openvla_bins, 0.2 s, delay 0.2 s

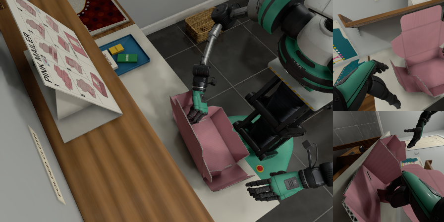R 103 44 1188, -54 72 43, 48 68 -55, 0, tips 9 36 124, 20 48 125, 6 49 126, -12 50 121, -28 50 109. L 335 245 961, -36 21 91, 87 -27 41, 96, tips 15 9 124, 21 -103 125, 4 -104 126, -12 -103 121, -28 -102 103. Base. Camera 1884, 1 -51 -86

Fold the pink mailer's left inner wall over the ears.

128 128 128 128 128 128 0 128 128 128 128 128 128 128 128 128 128 128 128 128 128 128 125 135 161 141 118 128 255 128 128 128 128 128 128 128 128 128 128 128 128 128 128 128 128 128 128
